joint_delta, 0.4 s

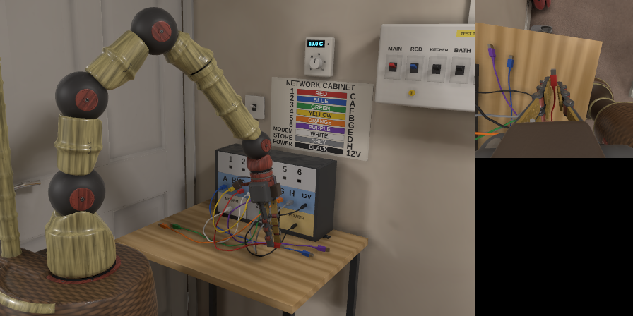R joints 32 7 33 103 -15 31 65, 455 -306 99, 3 -18 -98, -99 -11 -1, 13. Torso joints 177. Camera -710 -880 678, 83 49 -25, 51 -86 1

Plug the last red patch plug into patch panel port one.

R446448453517553566329487
